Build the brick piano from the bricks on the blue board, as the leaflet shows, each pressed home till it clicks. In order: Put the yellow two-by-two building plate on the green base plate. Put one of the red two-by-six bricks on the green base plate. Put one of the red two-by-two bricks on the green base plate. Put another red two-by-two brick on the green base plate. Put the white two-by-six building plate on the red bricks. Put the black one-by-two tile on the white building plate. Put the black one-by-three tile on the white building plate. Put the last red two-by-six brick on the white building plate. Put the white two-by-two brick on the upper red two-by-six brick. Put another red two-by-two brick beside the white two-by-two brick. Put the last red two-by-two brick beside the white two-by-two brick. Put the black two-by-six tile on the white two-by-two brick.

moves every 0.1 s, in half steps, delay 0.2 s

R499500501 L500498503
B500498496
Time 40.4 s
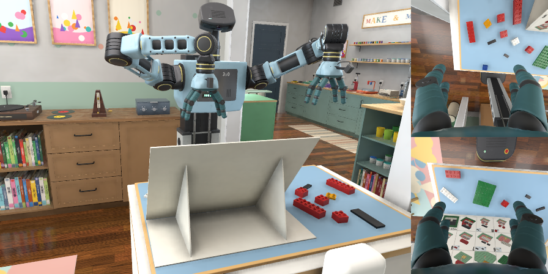C515 R500545484500600500593500536112t519434631i519566631m481566631r481434631e426496506 L608533502500600500407500464112t519566631i519434631m481434631r481566631e620490577

B501494486
L496498501 B502488472
B502482458
R490500499 L489498497 B503477446
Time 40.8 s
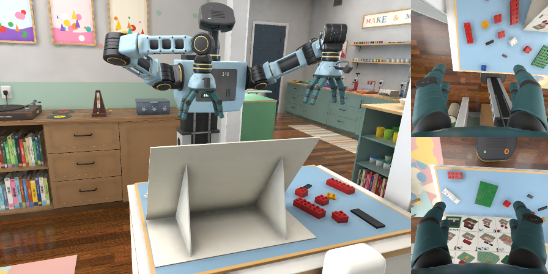C515 R493545484499600500595501532112t519434631i519566631m481566631r481434631e420496508 L602533497499600500405499468112t519566631i519434631m481434631r481566631e617490571

B503474437
B503471431
B503469428
B503469427
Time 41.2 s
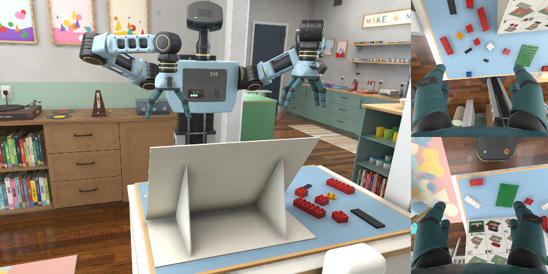C515 R461545482500600500599500514112t519434631i519566631m481566631r481434631e395496521 L570533476500600500401500486112t519566631i519434631m481434631r481566631e599490546

B503470428
B503472433
B503475442
B502479452
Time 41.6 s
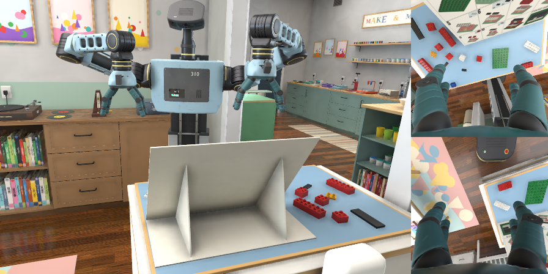C515 R425545489500600500600500493112t519434631i519566631m481566631r481434631e368496541 L530533459500600500400500507112t519566631i519434631m481434631r481566631e574490522

B502485464
B501491477
hold
hold
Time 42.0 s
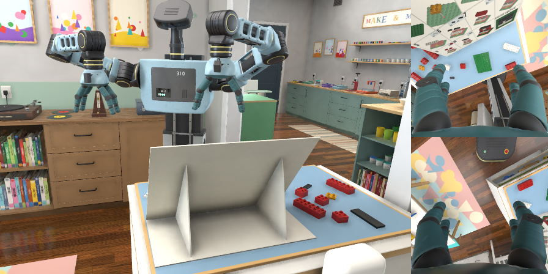C515 R406545496500600500598500481112t519434631i519566631m481566631r481434631e356496553 L507532454501600500402501519112t519566631i519434631m481434631r481566631e558490511

hold
hold
hold
L499496501500498500500
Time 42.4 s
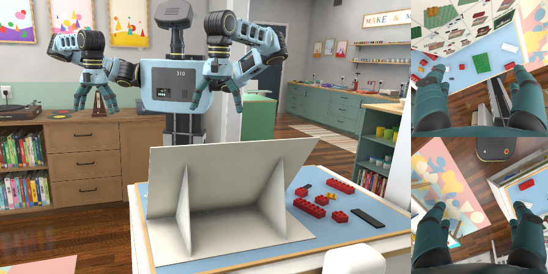C515 R407545496500600500598500481112t519434631i519566631m481566631r481434631e356496553 L508533454500600500402500519112t519566631i519434631m481434631r481566631e558490511

R496500504 L507490496500488500500
R494498503 L515482487500474500500
R490498504 L520482480500442500500
R486498506 L521488478500414500500
